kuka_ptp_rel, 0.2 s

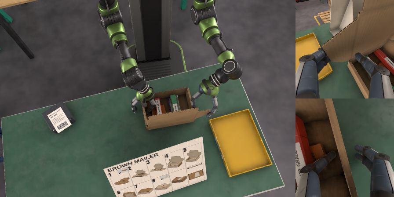R joints -12 -2 96 24 -68 95, 533 -122 825, 36 -22 -91, -12 -98 18, 47, tips 0 -31 145, 12 33 147, -12 33 147. L joints 10 6 95 60 -89 35, 624 153 951, 73 -36 -58, -47 -88 -6, 51, tips 0 34 145, 12 -33 146, -12 -34 147. Torso joints 684. Base. Camera 1022 -95 2210, -37 0 -93, 12 99 -4

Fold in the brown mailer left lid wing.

R: PTP_REL {A1 -0.13, A2 0.08, A3 -0.03, A4 -0.44, A5 -0.08, A6 0.41}
R: GRIP(53.6)
R: SET_thumb({thumb_x 0.0, thumb_y -1.9, thumb_z 0.9})
L: PTP_REL {A1 -2.25, A2 -4.85, A3 6.01, A4 -0.54, A5 1.32, A6 2.11}
L: GRIP(50.7)
